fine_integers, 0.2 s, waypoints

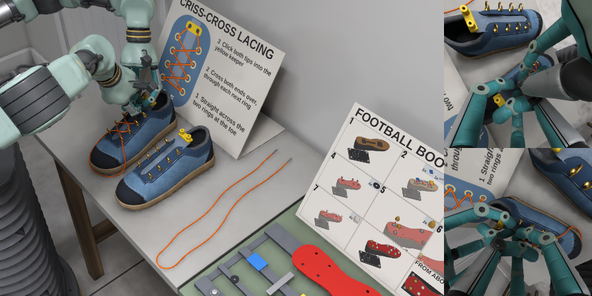R 540 25 142, 35 31 -88, -81 -38 -46, 8, tips 0 24 112, 5 1 144, -5 1 144. L 551 37 140, -17 -42 -89, -82 -44 36, 23, tips 0 -28 100, 12 -9 144, -12 -9 144. Base. Camera 423 -1027 1000, 22 68 -70, 95 -31 0
54008,2534,14231,-22718,13934,-1953,754,0,2446,11225,543,119,14432,-518,107,14432,55119,3702,13994,23339,-13092,798,2263,0,-2781,9979,1201,-910,14356,-1219,-886,14354,0,0,0

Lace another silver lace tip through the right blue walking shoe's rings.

53980,2527,14191,-22726,13940,-1949,583,0,2434,11243,-513,173,13734,381,211,13834,55157,3740,13988,23344,-13088,803,2281,0,-2780,10125,1254,-766,14627,-1224,-782,14625,-3,19,3
